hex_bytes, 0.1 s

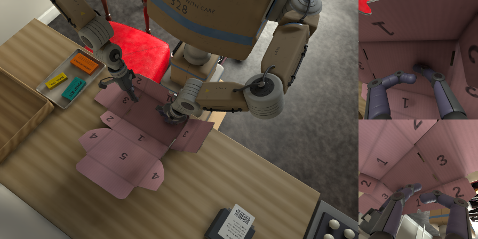R -112 861 447, 28 95 -16, -28 24 93, 0, tips 0 0 147, 0 11 108. L 13 931 388, -22 97 13, 82 26 -51, 0, tips 0 -4 143, 0 -11 108. Base. Camera 945, 6 92 39, 100 -6 0

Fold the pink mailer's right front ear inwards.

8258597A38027F09F5FFF800800800800800800800800800800800800FFF80080F806800800800800800800
